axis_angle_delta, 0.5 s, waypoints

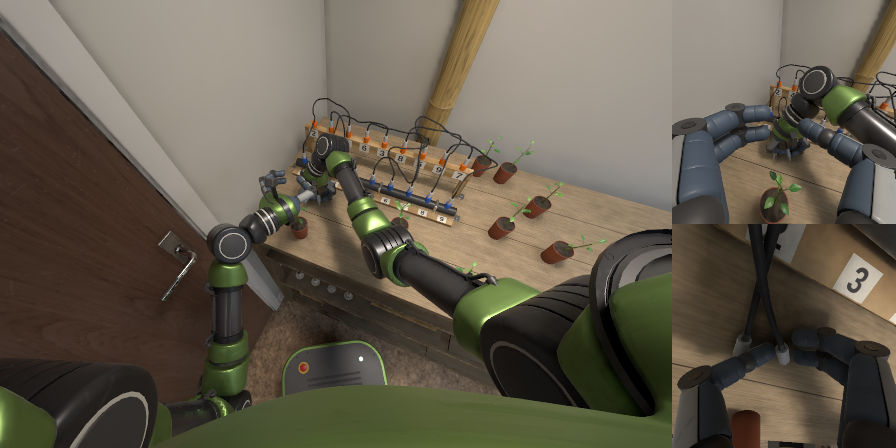R 651 -23 862, -3 -9 -100, -1 -100 9, 16, tips 0 -17 128, 12 16 131, -12 16 130. L 545 43 1115, 95 -27 -18, -27 -96 0, 27, tips 0 23 129, 12 -22 131, -12 -21 130. Base. Camera 101 -9 1610, 50 -7 -86, -13 -99 0

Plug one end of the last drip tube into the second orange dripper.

right position: -0.5 0.0 -0.9; rotation: -0.82 0.56 -0.14 0.1; gripper: 2.0; thumb: 0.0 -0.3 0.1; index: 0.0 0.2 0.0; middle: 0.0 0.2 0.0
left position: -0.1 0.0 0.0; gripper: 2.7; thumb: 0.0 0.0 0.0; index: 0.0 0.0 0.0; middle: 0.0 0.1 0.1
